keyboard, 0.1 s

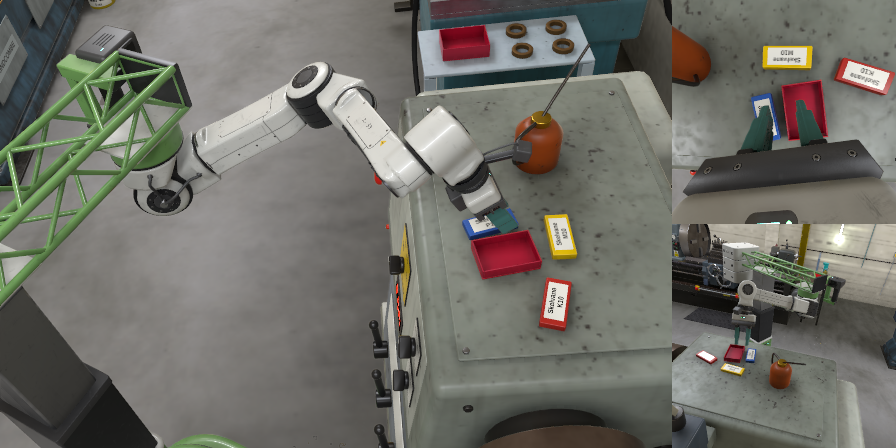R 177 865 741, 47 88 9, 18 0 -98, 34. Camera 943, -9 75 65, 99 11 0

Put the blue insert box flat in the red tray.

> a2 f7 w10 q1 z14
